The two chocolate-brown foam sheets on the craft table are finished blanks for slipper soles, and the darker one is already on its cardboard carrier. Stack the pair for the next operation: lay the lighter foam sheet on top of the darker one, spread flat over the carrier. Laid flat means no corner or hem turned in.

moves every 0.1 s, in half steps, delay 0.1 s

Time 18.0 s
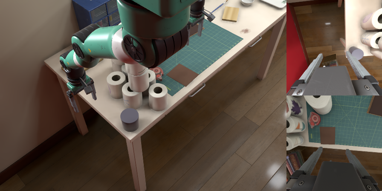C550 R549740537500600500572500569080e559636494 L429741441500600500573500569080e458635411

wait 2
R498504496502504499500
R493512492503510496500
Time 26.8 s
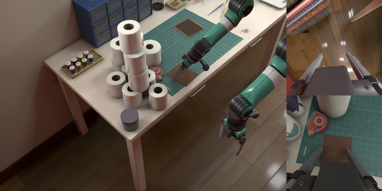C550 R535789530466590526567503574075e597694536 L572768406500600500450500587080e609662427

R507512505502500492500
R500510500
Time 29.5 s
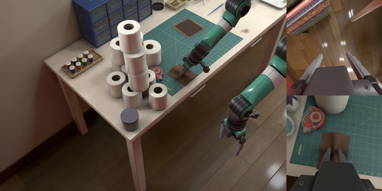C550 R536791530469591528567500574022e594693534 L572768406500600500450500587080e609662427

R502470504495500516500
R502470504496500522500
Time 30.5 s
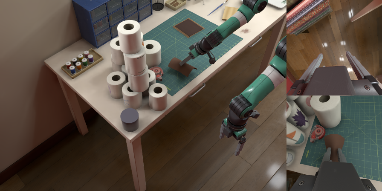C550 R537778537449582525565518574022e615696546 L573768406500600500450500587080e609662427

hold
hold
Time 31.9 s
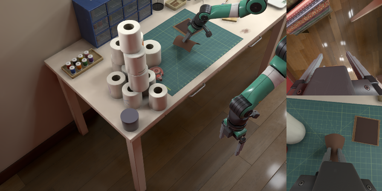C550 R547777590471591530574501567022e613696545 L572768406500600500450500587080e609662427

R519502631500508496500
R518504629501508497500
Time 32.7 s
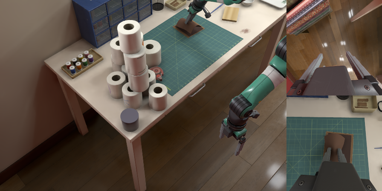C550 R553778625475591532579500562022e600693563 L572768406500600500450500587080e609662427

hold
hold
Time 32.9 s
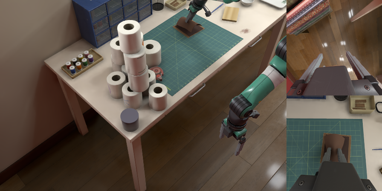C550 R553778626475591532579500561022e600693563 L573768406500600500450500587080e609662427

hold
R501508511
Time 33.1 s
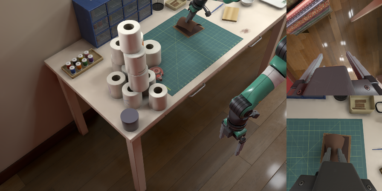C550 R553778626475591532579500561022e600693563 L572768406500600500450500587080e609662427

R504516520502500499504
R504520520
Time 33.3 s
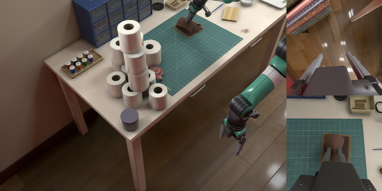C550 R554780628475591532579500561026e599692565 L573768405500600500450500587080e609662427

R503520510500500500504
R501518502
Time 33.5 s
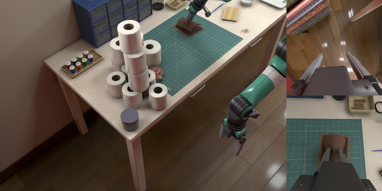C550 R554781629475591533579500561030e598691567 L573768406500600500450500587080e609662427

R502516499
R500512500
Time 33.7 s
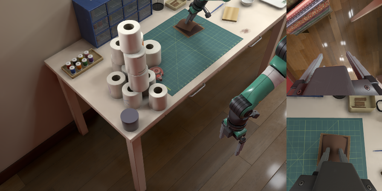C550 R554783629475591532579500561030e597691569 L572768406500600500450500587080e609662427

R500510500500500500506
R500506500
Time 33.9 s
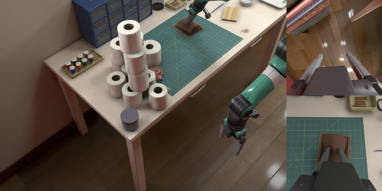C550 R554784629475591532579500561036e597690569 L573768406500600500450500587080e609662427

R500504500500500500507
hold
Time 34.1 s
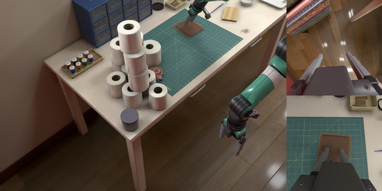C550 R554784629475591532579500561043e597690570 L573768406500600500450500587080e609662427

R500500500
hold
hold
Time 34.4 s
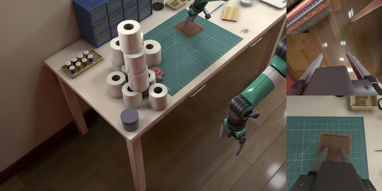C550 R554784629475591532579500561043e597690570 L573768406500600500450500587080e609662427

hold
R502492499499500498511
R504484495499500498525
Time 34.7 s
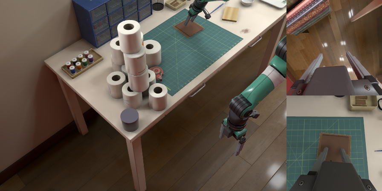C550 R554784629475591532579500561043e597690569 L572768406500600500450500587080e609662427

R511472487
R521464475500500500527
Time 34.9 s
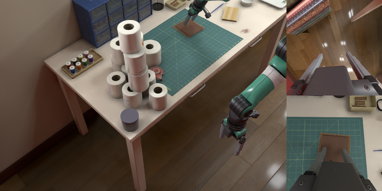C550 R555782628476592532579500561067e599692567 L572768406500600500450500587080e609662427

R533458460503500501500
R545456444504500503500
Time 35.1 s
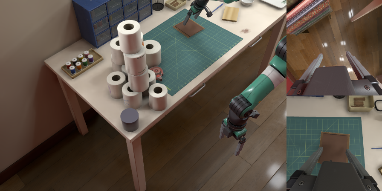C550 R557778626476591532579500561080e603694561 L572768406500600500450500587080e609662427

R555462434506500503500
R558468430507500505500
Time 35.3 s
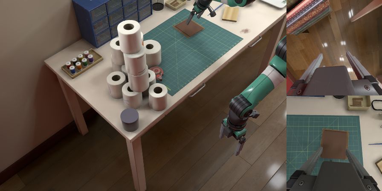C550 R561774620475591534579499561080e609696552 L572768406500600500450500587080e609662427

R553478437507500505500
R540486449
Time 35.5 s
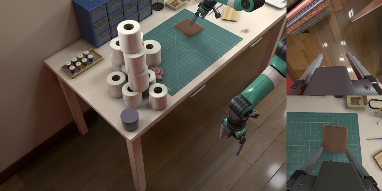C550 R567771612473589536579499561080e615696543 L573768405500600500450500587080e609662427

R525494471
hold
